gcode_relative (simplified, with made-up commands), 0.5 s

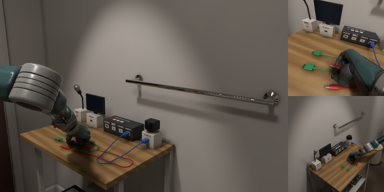R 481 -233 1, 7 46 -88, 99 -17 -1, 1, tips 18 34 107, 20 55 108, 6 45 63, -10 42 57, -22 42 51. Base. Camera -181 -1005 441, 83 52 -22, 53 -85 1

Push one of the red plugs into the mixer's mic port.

G91 G1 X8.1 Y-6.2 Z34.7 A0.2 B-0.3 C-17.5 S0.0
